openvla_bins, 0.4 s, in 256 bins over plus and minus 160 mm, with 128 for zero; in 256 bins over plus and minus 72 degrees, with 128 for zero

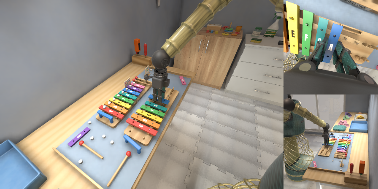R 99 15 745, 5 77 64, 52 -57 64, 25. Base. Camera 581, -5 -77 -64

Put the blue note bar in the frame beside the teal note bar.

129 133 132 128 128 128 40 128 128 128
